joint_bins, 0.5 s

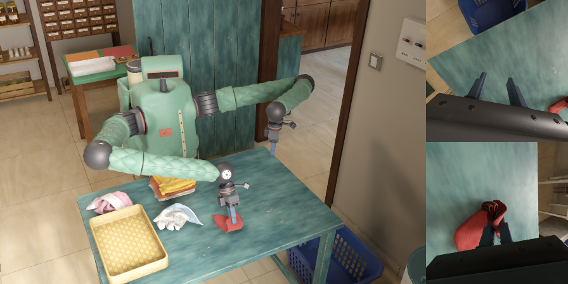R joints 112 29 -112 106 -99 69 -7, 812 -29 49, 41 -2 -91, 91 -6 41, 12. L joints 114 67 -95 125 106 -98 -71, 594 324 161, 0 0 -100, 76 -65 0, 44. Torso joints 449. Base. Camera 1937 -736 1282, -74 40 -54, 48 87 -1

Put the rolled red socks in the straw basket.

130 134 115 156 58 118 162 22 128 128 128 128 128 128 128 103 128 128 128 128
